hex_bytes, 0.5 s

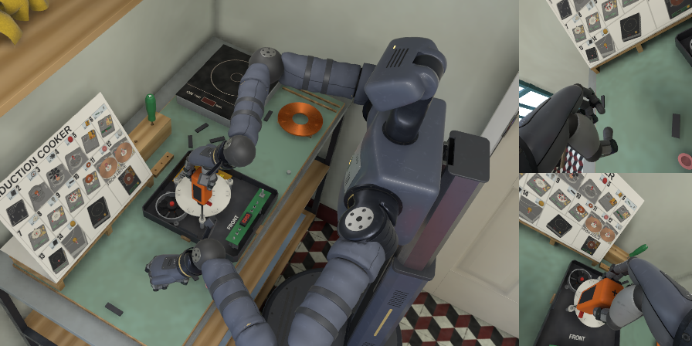R -53 1184 883, 0 100 1, -78 0 63, 36, tips 14 20 124, 24 70 125, 7 72 125, -10 43 56, -22 42 51. L -119 1291 651, 0 100 0, 98 0 -19, 14, tips 18 -26 107, 17 -67 108, 6 -44 74, -10 -40 66, -21 -39 59. Base. Camera 2253, 7 79 61, 100 -8 0

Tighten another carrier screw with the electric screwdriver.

801800809800800800C997F17FD80B8008008007F680F7FF800800800800800800800800800800800800DA9800800800800800800800800800800800800800800800800800800
